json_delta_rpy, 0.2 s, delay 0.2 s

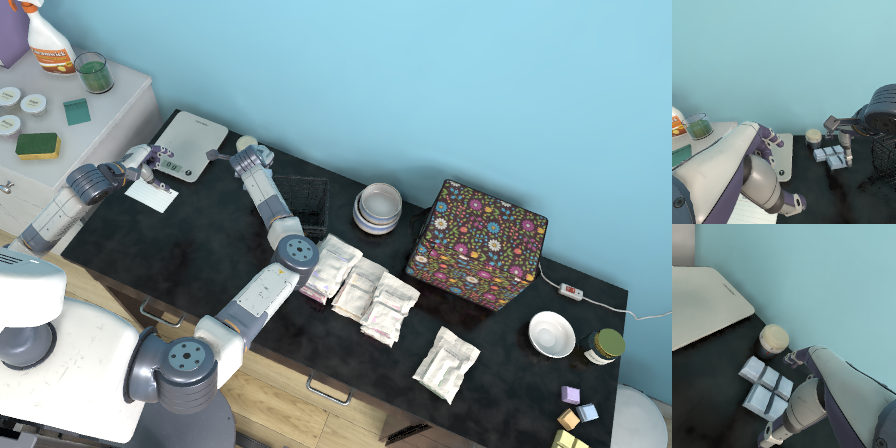R 731 -131 70, 0 3 -100, 100 4 0, 96, tips 15 -12 123, 24 105 124, 6 106 125, -10 40 66, -22 39 60. L 578 46 224, 28 -48 -83, -96 -19 -22, 52, tips 15 -1 124, 15 -93 126, 6 -43 75, -10 -40 66, -22 -39 60. Base. Camera -58 -425 1290, 48 1 -88, 20 -98 9

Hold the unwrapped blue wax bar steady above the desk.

{"left": {"position": {"x": 0.8, "y": 0.0, "z": -0.1}, "grip": 0.55}}
